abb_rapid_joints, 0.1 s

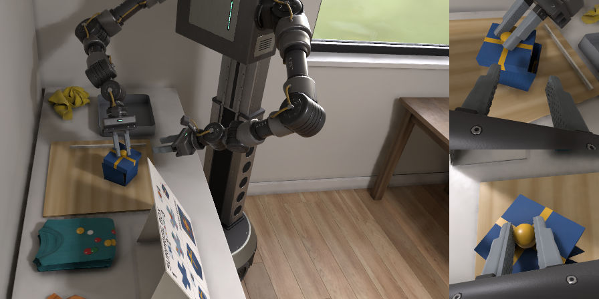R joints 52 23 -81 91 -38 -25 -115, 519 6 146, 26 58 -77, 90 -43 -1, 23. L joints 61 45 -123 112 21 -10 -126, 437 97 191, 39 -81 -44, -90 -43 0, 52. Torso joints 911. Base. Camera 1304 975 1040, -68 -48 -56, -65 75 14
T_ROB_R: MoveAbsJ [51.5,22.9,-81.3,90.8,-37.6,-24.7,-115.0], vmax, fine, tool0;
T_ROB_R: g_MoveTo 22.6;
T_ROB_L: MoveAbsJ [61.3,45.0,-123.4,111.8,21.5,-9.8,-126.2], vmax, fine, tool0;
T_ROB_L: g_MoveTo 52.2;
Set_torso [911.4];
Set_base [0.0,0.0,0.0];

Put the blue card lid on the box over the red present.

T_ROB_R: MoveAbsJ [50.2,23.8,-81.6,90.8,-35.1,-24.1,-117.3], vmax, fine, tool0;
T_ROB_R: g_MoveTo 16.1;
T_ROB_L: MoveAbsJ [61.3,45.0,-123.4,111.9,21.5,-9.9,-126.2], vmax, fine, tool0;
Set_base [0.2,0.0,0.0];
